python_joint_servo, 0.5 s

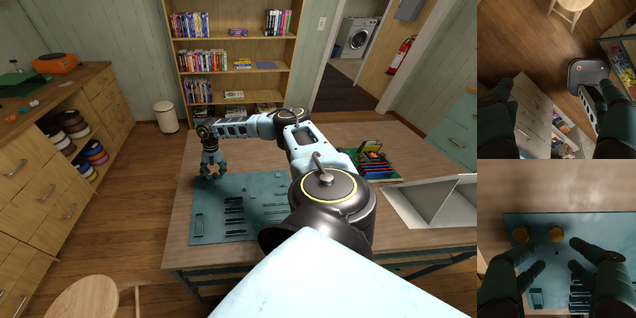R joints 68 63 -88 73 -90 73 -32, 485 -434 68, -5 6 -100, -77 -64 0, 34, tips 19 -25 131, 19 25 131, -19 24 131, -19 -24 131. L joints 98 104 -96 139 -90 93 -55, 300 358 230, 0 0 -100, 0 -100 0, 112, tips 19 66 131, 19 -66 131, -19 -66 131, -19 66 131. Torso joints 756. Base. Head -55 44. Camera 100 -67 660, 41 -59 -70, -82 -57 0
right.servo_j([1.192, 1.107, -1.532, 1.268, -1.572, 1.274, -0.550])
right.gripper.move(0.034)
right.move_thumb(0.019, -0.025, 0.131)
right.move_index(0.019, 0.025, 0.131)
right.move_middle(-0.019, 0.024, 0.131)
right.move_ring(-0.019, -0.024, 0.131)
left.servo_j([1.719, 1.814, -1.680, 2.425, -1.571, 1.617, -0.958])
left.gripper.move(0.112)
left.move_thumb(0.019, 0.066, 0.131)
left.move_index(0.019, -0.066, 0.131)
left.move_middle(-0.019, -0.066, 0.131)
left.move_ring(-0.019, 0.066, 0.131)
torso.move(0.756)
base.move(0.000, 0.000, 0.000)
head.move(-0.958, 0.769)

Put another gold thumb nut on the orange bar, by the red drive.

right.servo_j([1.152, 1.065, -1.538, 1.203, -1.569, 1.230, -0.575])
right.gripper.move(0.033)
right.move_middle(-0.019, 0.025, 0.131)
right.move_ring(-0.019, -0.025, 0.131)
left.servo_j([1.719, 1.815, -1.679, 2.426, -1.571, 1.617, -0.958])
